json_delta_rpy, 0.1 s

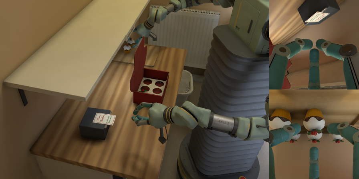R 547 -442 87, 54 -24 -81, 72 63 29, 51, tips 0 -34 146, 29 17 146, -29 17 146. L 634 289 165, 66 -56 -50, 65 76 0, 8, tips 0 12 147, 10 -6 147, -10 -5 147. Base. Camera 746 988 886, -11 -76 -64, -99 14 1

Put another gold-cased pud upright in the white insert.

{"right": {"position": {"x": 6.4, "y": -3.0, "z": -8.7}, "rotation": {"roll": 0.7, "pitch": 1.4, "yaw": 0.0}, "grip": 0.43, "thumb": {"thumb_x": 0.0, "thumb_y": -3.0, "thumb_z": 0.0}, "index": {"index_x": 2.4, "index_y": 1.5, "index_z": 0.0}, "middle": {"middle_x": -2.9, "middle_y": 1.5, "middle_z": 0.0}}, "left": {"grip": 0.06}}
